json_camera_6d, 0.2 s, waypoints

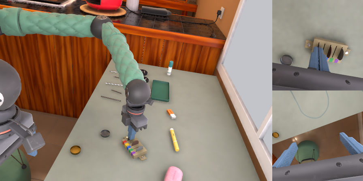R -254 167 449, -12 84 53, -25 49 -84, 110. L -19 180 870, -12 84 53, 54 50 -68, 0. Camera 1431, 12 -84 -53
{"right": {"position": [-0.254, 0.167, 0.449], "rotation": [0.960, 0.236, -0.151, -0.252, 0.488, -0.836], "gripper": 0.110}, "left": {"position": [-0.019, 0.180, 0.870], "rotation": [0.835, -0.202, 0.512, 0.538, 0.502, -0.678], "gripper": 0.000}}

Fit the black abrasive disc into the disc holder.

{"right": {"position": [-0.254, 0.167, 0.449], "rotation": [0.960, 0.236, -0.152, -0.252, 0.487, -0.836], "gripper": 0.110}, "left": {"position": [-0.019, 0.180, 0.870], "rotation": [0.835, -0.203, 0.512, 0.538, 0.502, -0.678], "gripper": 0.000}}
